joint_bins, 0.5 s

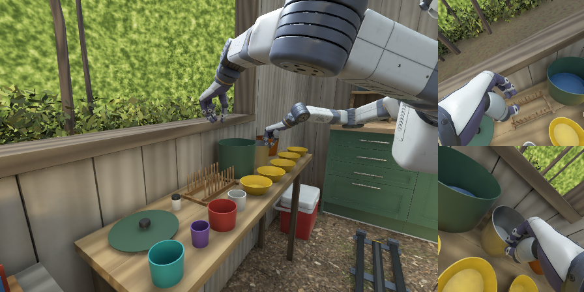R joints 58 52 -63 112 34 -70 58, 603 -222 112, 18 0 -98, 98 0 18, 0, tips 14 39 124, 23 52 126, 6 53 124, -10 40 64, -21 40 58. L joints 112 49 -101 95 86 -59 55, 637 193 284, 0 -26 -97, -100 0 0, 20, tips 15 -29 124, 24 -64 125, 6 -64 125, -10 -40 66, -21 -39 60. Torso joints 655. Base. Camera 226 785 362, 55 -80 -24, -82 -57 0

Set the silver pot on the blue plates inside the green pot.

119 138 131 152 86 135 151 0 129 131 126 128 124 127 128 125 127 128 128 124 128 128 126 128 128 128 128 128 128 128 53 128 128 128 128 128 128 128 128 128 128 128 128 128 128 128 128 128 128 128
